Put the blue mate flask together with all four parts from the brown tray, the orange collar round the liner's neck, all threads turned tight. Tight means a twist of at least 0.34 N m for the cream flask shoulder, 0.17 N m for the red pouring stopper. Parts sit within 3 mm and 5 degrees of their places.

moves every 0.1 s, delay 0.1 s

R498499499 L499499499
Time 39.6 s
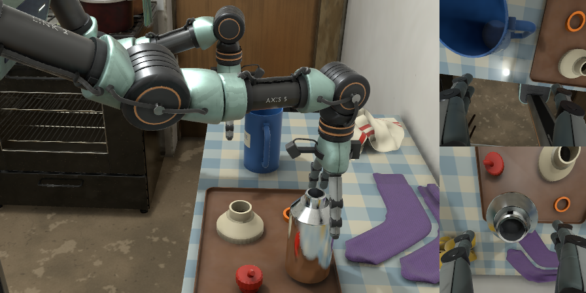C529 R551641446500600500497500600126t500425646i512574647m488574647e477571420 L507641533500600500503500400126t500575645i512426647m488426647e430602534

R498499497
R499498495 B500501502
R499498492500501500500 B499503503
R499499490 B499504505
R499499487500501500500 B499505506
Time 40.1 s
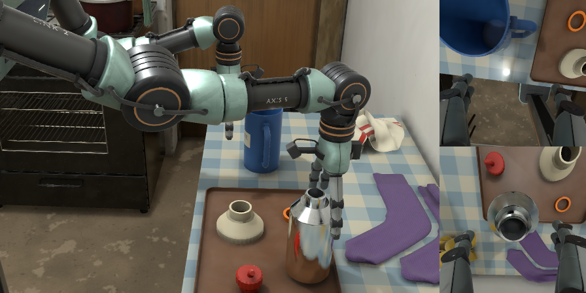C529 R552641445500600500497500600126t500425646i512574647m488574647e476572421 L507641534500600500503500400126t500575645i512426647m488426647e429602535

R499499485500502500500 B499506508
R500499481 B498508510
R500499478500502500500 B498509512
R500499476500503500500 B498510513
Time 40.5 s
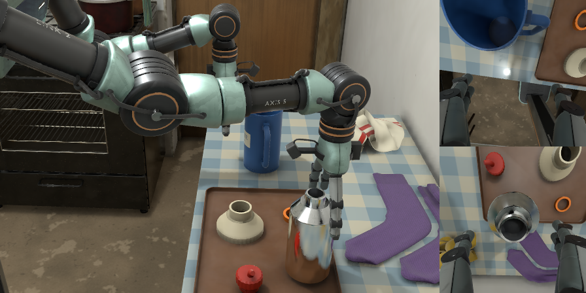C529 R552641446500600500497500600126t500425646i512574647m488574647e475575422 L504641540500600500506500400126t500575645i512426647m488426647e426602539

R501498473500503500500 B497511514
R501499471500503500500 B497512515
R501499468500503500500 B497513516
R501499466500504500500 B497514517
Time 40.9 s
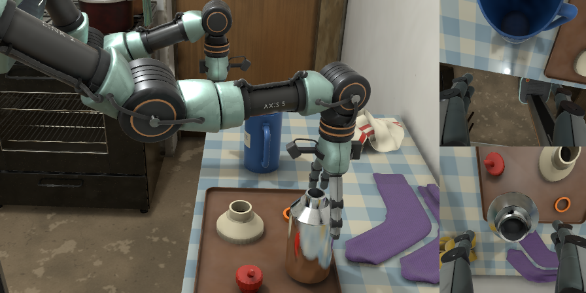C529 R551641446500600500497500600126t500425646i512574647m488574647e474579425 L499641549500600500510500400126t500575645i512426647m488426647e421602545

R501499465500504500500 B496514518
R501499464500504500500 B496515520
R501498463500504500500 B496516520
R502499460500504500500 B496517521
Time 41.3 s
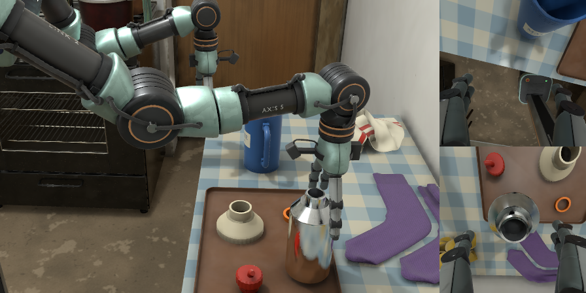C529 R551641446500600500497500600126t500425646i512574647m488574647e474583427 L492641560500600500515500401126t500575645i512426647m488426647e414602552

R502499460500504500500 B496516521
R502499460500504500500 B496517522
R502499459500504500500 B496517522
R502499458500504499500 B496517522
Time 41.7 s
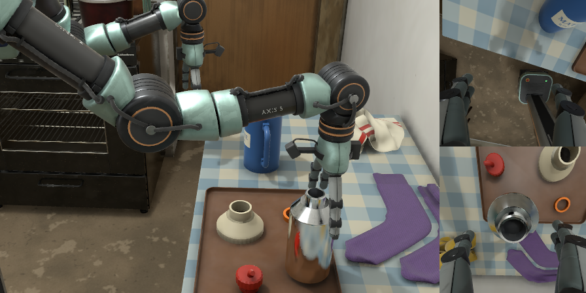C529 R551641446500600500497500600126t500425646i512574647m488574647e474586428 L483641573500600500521500402126t500575645i512426647m488426647e405602560

R501499460500504500500 B496517522
R501500458500505500500 B496518522
R503499460500505500500 B496517521
R503499460500504500500 B496517521
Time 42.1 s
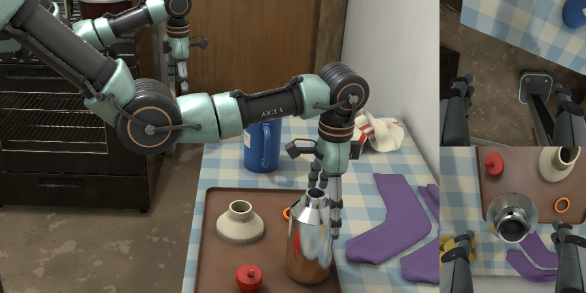C529 R551641446500600500497500600126t500425646i512574647m488574647e473587429 L473641585500600500528500404126t500575645i512426647m488426647e397602567

R502499461500504500500 B496516521
R501499460500504500500 B496516521
R501499462500504500500 B496515520
R502498466500504500500 B497515519
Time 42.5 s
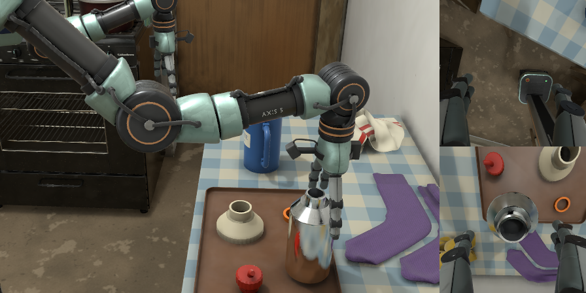C529 R551641446500600500497500600126t500425646i512574647m488574647e473587430 L464641595500600500533500406126t500575645i512426647m488426647e390602572

R502499466500504500500 B497515518
R501499469499503500500 L499499500 B497513517
R501500471499503500500 B497512516
R502499472500503500500 B497511515
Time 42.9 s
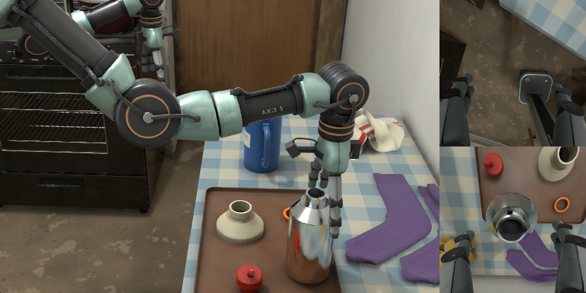C529 R551641447500600500497500600126t500425646i512574647m488574647e473585431 L453641605500600500538500408126t500575645i512426647m488426647e380602579

R501499475 B497510513
R501499478500502499500 B498509511
R501499480500502499500 B498509510
R501498484500502500500 B499507509
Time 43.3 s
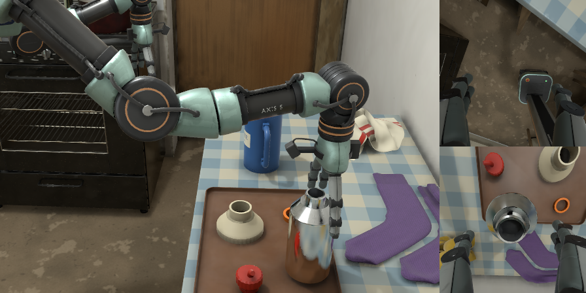C529 R551641446500600500497500600126t500425646i512574647m488574647e473584432 L446641611500600500541500409126t500575645i512426647m488426647e374602582

R500499487 B499506508
R500499489500501500500 B499504506
R499500491500501500500 B499503504
R499499495
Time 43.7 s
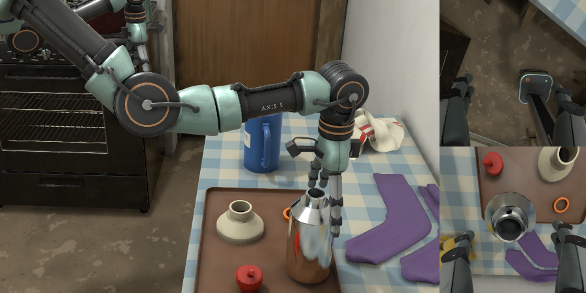C529 R552641447500600500496500600126t500425646i512574647m488574647e473583432 L442641615500600500543500410126t500575645i512426647m488426647e372602583

R499499497
hold
hold
hold
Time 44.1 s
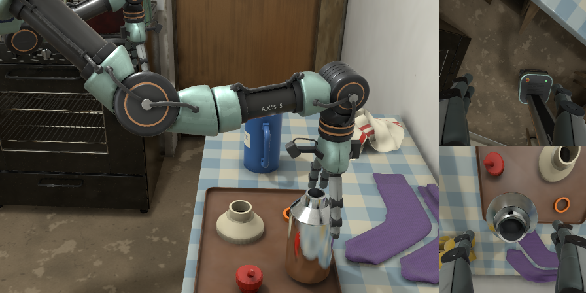C529 R552641446500600500497500600126t500425646i512574647m488574647e473583432 L442641615500600500544500410126t500575645i512426647m488426647e371602584

hold
R496496500t500506500i500494500m500494500 L504500497499502497500t500497500i500503500m500503500
R494495499t500512500i500488500m500488500 L512501493499505493500t500491503i500507502m500507502
R494494499t500511500i500489500m500489500 L520501488498509489500t500497500i500503500m500503500
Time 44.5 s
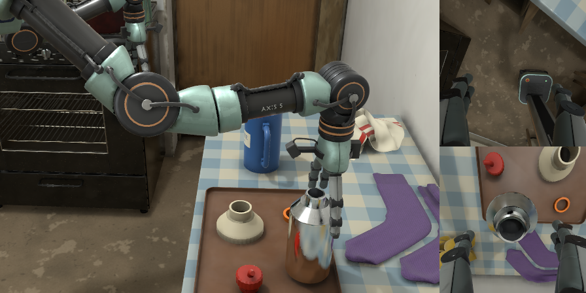C529 R551641446500600500497500600124t500429646i512570647m488570647e472584431 L444641614502600499542498409126t500573646i512428647m488428647e372603583

R494493499t500509499i500490499m500490499 L526501484497511486500t500492502i500507502m500507502
R493493499t500507500i500489500m500489500 L528502482497512485500t500482503i500514503m500514503
R493493499t500506500i500489500m500489500 L528502482497512484500t500499500i500501500m500501500
R493493499t500506500i500488500m500488500 L527502482497512484500t500508497i500494498m500494498
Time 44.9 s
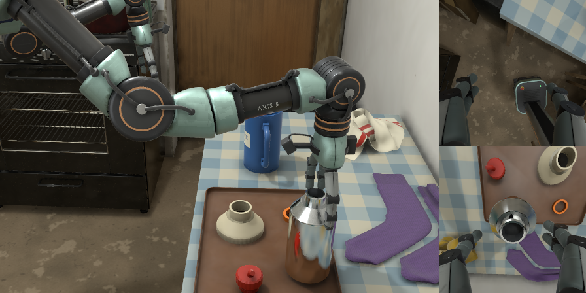C529 R549638446500600500497500600098t500441646i512555647m488555647e470585429 L455642607521598493525488404104t500560649i512438649m488438649e372604579

R493493499t500507500i500489500m500489500 L527501482498511484500i500491497m500491497
R493493500t500507500i500489500m500489500 L528501481498511483500
R494494500t500508500i500488500m500488500 L528500480497511483500
R496496500t500509500i500488500m500488500 L527501481497511483500
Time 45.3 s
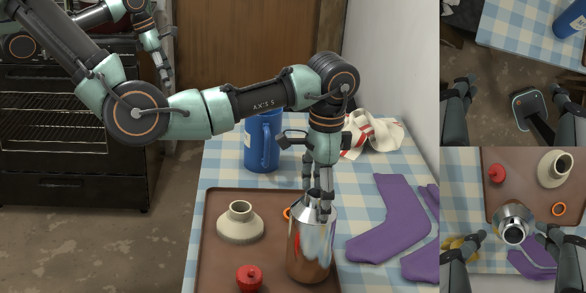C529 R547636446500600500497500600079t500448646i512544647m488544647e469585427 L466643600538591486509482402123t500571646i512431647m488431647e373605576

Rt500509500i500490500m500490500 L528500480498511483500
Rt500509500i500495500m500495500 L527500479498511483500
Rt500509500i500496500m500496500 L527499478498511482500
Rt500507500i500499500m500499500 L526499479498510482500
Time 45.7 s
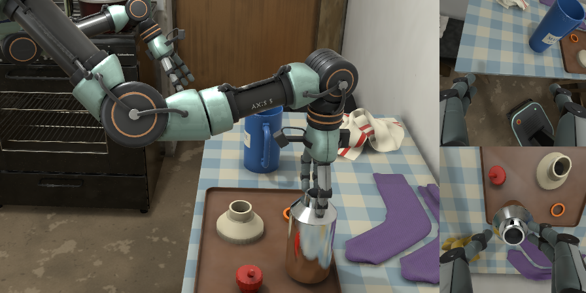C529 R546635446500600500497500600055t500459646i512532647m488532647e469585427 L480643590557578474485479403125t500572645i512430647m488430647e375606571

Rt500507499i500492499m500492499 L527499477499510482500
Rt500503500i500499500m500499500 L526498477499509483500
Rt500506499i500496499m500496499 L526498475499509483500
Rt500503500i500503500m500502500 L527498474499509482500
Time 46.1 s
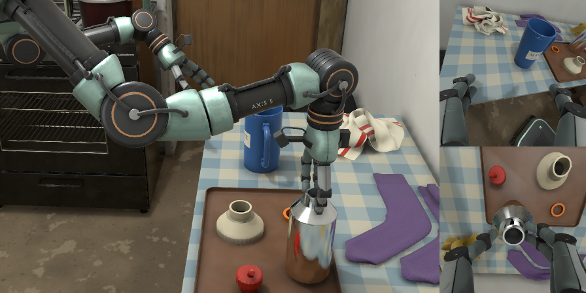C529 R546635446500600500497500600044t500466645i512528647m488528647e469585427 L492642581570561464467483407125t500572645i512430647m488430647e380606566

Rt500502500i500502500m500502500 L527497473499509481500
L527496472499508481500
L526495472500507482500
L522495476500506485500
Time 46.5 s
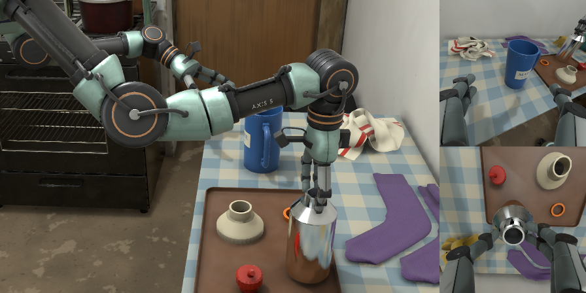C529 R546635446500600500497500600043t500469645i512529646m488529646e469585427 L503641569579541454453492412125t500572645i512430647m488430647e387605562

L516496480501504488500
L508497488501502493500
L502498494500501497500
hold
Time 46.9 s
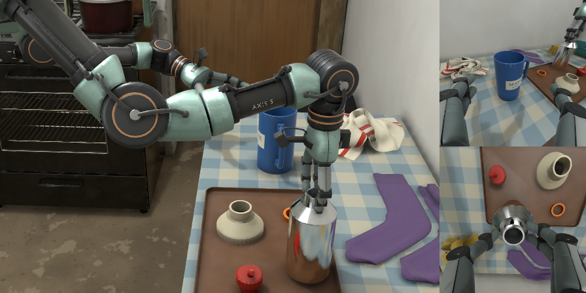C529 R546636446500600500497500600043t500469645i512529646m488529646e469585427 L510640562581530450448500415125t500572645i512430647m488430647e391604560

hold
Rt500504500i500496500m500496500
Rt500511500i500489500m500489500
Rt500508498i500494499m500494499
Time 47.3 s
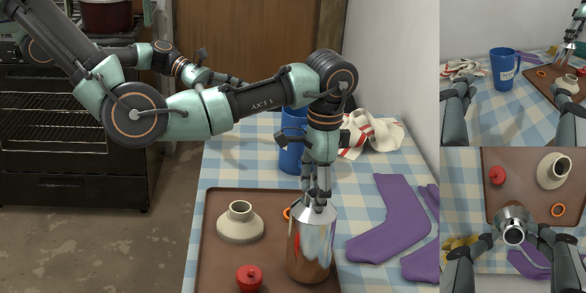C529 R546635446500600500497500600042t500470645i512529646m488529646e469585427 L510640562581530450447500415125t500572645i512430647m488430647e391604560

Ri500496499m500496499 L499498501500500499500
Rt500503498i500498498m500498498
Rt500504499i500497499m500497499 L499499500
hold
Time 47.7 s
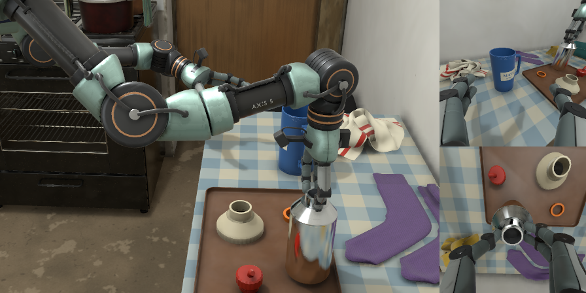C529 R546635446500600500497500600035t500473645i512526646m488526646e469585427 L510639562581529450447500415125t500572645i512430647m488430647e391604560

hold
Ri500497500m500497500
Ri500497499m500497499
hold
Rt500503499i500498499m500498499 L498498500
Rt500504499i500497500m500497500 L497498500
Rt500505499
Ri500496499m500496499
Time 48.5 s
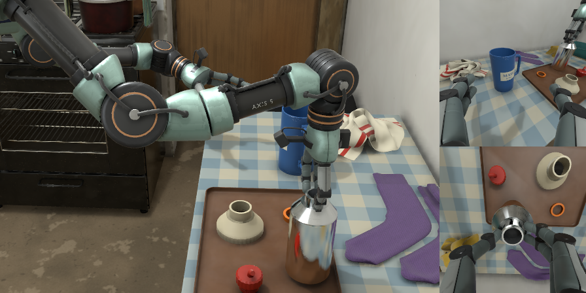C529 R546635446500600500497500600035t500474645i512526646m488526646e469585427 L510639562581529450448500415125t500572645i512430647m488430647e391604560

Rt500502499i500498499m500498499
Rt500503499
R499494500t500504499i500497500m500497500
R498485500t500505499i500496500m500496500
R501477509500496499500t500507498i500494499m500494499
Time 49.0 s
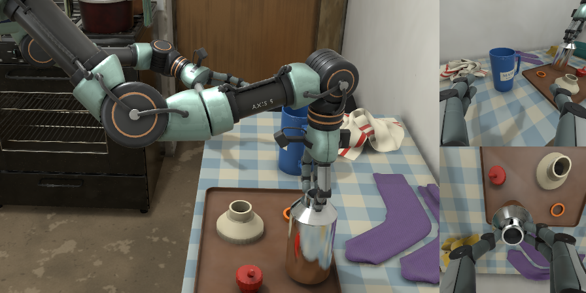C529 R546634446500600500497500600033t500475645i512525646m488525646e469585426 L510639562581529450447500415125t500572645i512430647m488430647e391604560

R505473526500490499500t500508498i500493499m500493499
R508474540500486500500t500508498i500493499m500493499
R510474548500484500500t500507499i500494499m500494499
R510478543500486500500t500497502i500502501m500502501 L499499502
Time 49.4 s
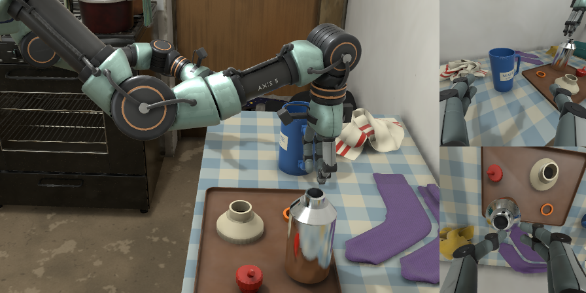C529 R548625454500600501485500599019t500483643i512519645m488518645e473584434 L509639561581529450448500415125t500572645i512430647m488430647e391604560

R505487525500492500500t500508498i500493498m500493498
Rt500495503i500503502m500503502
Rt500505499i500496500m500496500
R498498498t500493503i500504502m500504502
